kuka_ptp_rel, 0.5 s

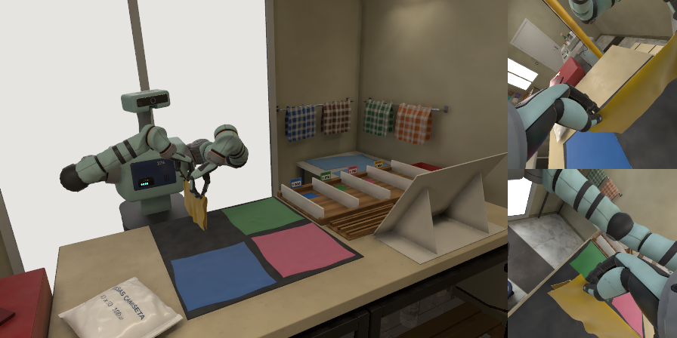R joints 100 37 -52 101 130 -88 26, 378 70 174, 0 -1 -100, 1 100 -1, 0, tips 12 36 103, 17 47 104, 4 47 104. L joints 95 34 -38 54 140 -118 -7, 573 69 175, 0 0 -100, 1 100 0, 0, tips 14 -36 103, 18 -48 105, 4 -46 104. Torso joints 264. Base. Camera 1586 -217 589, -86 41 -31, 44 90 -5

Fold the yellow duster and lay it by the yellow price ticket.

R: PTP_REL {A1 2.64, A2 -3.31, A3 -0.37, A4 -4.83, A5 0.40, A6 -0.68, A7 -1.00}
L: PTP_REL {A1 1.26, A2 1.34, A3 0.22, A4 -2.79, A5 2.30, A6 -2.81, A7 -0.31}
